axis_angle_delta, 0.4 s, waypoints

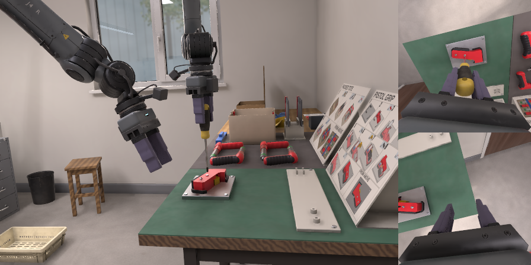R 210 -299 158, 42 7 -91, 17 -99 0, 52. L 202 -38 219, 1 -2 -100, 14 99 -1, 33. Base. Camera 633 -926 350, -45 88 -17, 90 44 -6

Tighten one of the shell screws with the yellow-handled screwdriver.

right position: 0.0 0.0 -0.1; rotation: -0.24 0.66 -0.72 0.2
left position: -0.2 -0.1 0.0; rotation: 0.00 0.00 1.00 45.3; gripper: 0.0
base: 0.0 0.0 0.0
